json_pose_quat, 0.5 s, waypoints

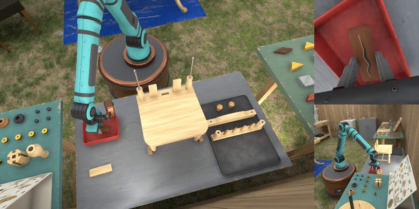R 41 -722 44, 0 0 -100, -15 99 0, 35. Base. Camera 460 -1000 970, -13 45 -88, 98 18 -6
{"arm": {"position": [0.041, -0.722, 0.044], "rotation": [0.000, 0.077, -0.997, 0.000], "gripper": 0.035}, "base": [0.000, 0.000, 0.000]}

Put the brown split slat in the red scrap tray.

{"arm": {"position": [0.042, -0.722, 0.016], "gripper": 0.000}}
